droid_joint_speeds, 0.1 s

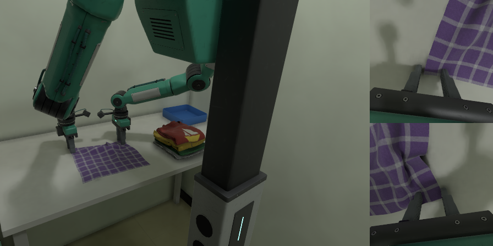R joints 32 1 -58 50 29 -70 -41, 549 -19 13, -1 0 -100, 99 -11 0, 38. L joints 27 13 -37 53 31 -70 -75, 592 203 14, 0 -6 -100, -100 9 0, 38. Torso joints 920. Base. Camera -474 533 603, 67 -63 -38, -66 -75 9

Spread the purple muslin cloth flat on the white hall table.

[0.01, -0.03, 0.00, -0.07, 0.00, 0.03, -0.02, 0.66, 0.02, -0.01, 0.00, -0.06, 0.01, 0.03, -0.03, 0.65, 0.000, 0.000, 0.000, 0.00]
